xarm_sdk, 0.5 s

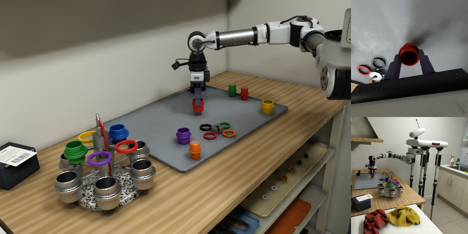R 770 -63 68, 0 0 -100, 59 -80 0, 40. Base. Camera 9 853 541, 63 -65 -41, -73 -68 -5
arm.set_servo_cartesian([770.5, -63.2, 68.5, -179.9, -0.3, 36.5])
arm.set_gripper_position(311)
base.move(0.0, 0.0, 0.0)

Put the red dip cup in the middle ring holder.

arm.set_servo_cartesian([735.3, 41.1, 116.2, -179.8, -0.2, 36.6])
arm.set_gripper_position(227)
